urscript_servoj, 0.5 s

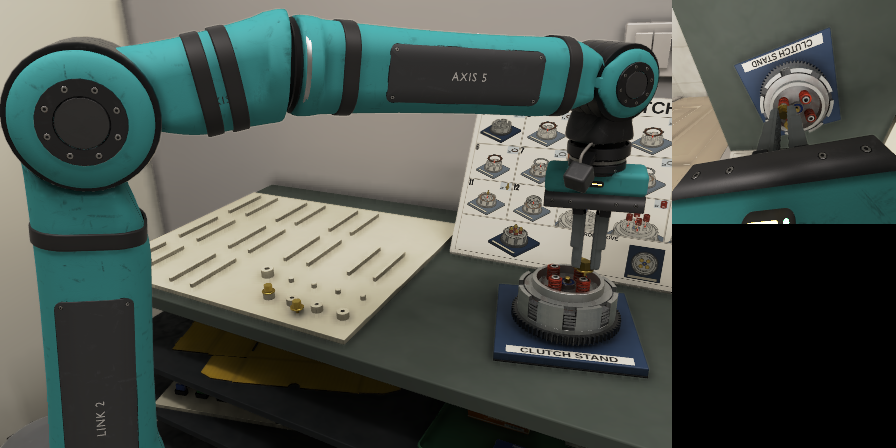R joints 52 2 95 0 82 -50, 444 -490 979, 0 0 -100, 3 100 0, 11. Camera -292 -443 1312, 86 35 -37, 35 -94 -6
servoj([0.9097, 0.0412, 1.6619, 0.0054, 1.4364, -0.8767])
rq_move(230)

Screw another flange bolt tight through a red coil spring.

servoj([0.9080, 0.0417, 1.6747, 0.0055, 1.4232, -0.8750])
rq_move(255)
